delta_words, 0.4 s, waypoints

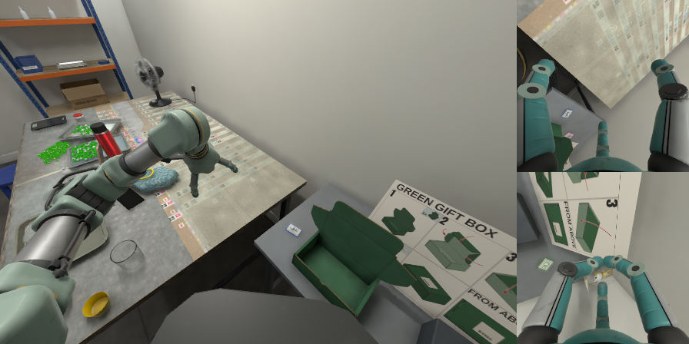R 618 387 107, 36 88 30, 91 -41 11, 27, tips 0 -8 146, 7 5 147, -42 24 147. L -158 395 451, -5 88 47, -58 -41 71, 142, tips 0 82 147, 71 -41 147, -71 -41 147. Base. Head 6 41. Camera 680, 0 66 75, 100 0 0

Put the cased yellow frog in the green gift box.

R left 1 away 50 ccw 4 close 15t500502499i497500499m507496499 L away 1 B497513466
